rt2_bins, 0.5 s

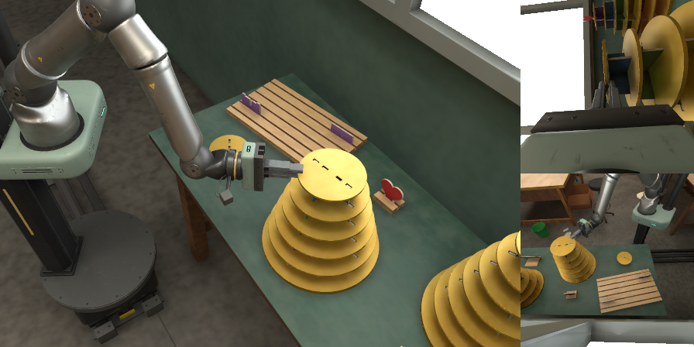R 669 -257 268, 99 -14 0, 0 0 -100, 5. Base. Camera 563 -940 1054, 2 65 -76, 100 -3 0

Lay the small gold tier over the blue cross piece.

0 128 128 127 129 131 128 255 128 128 128
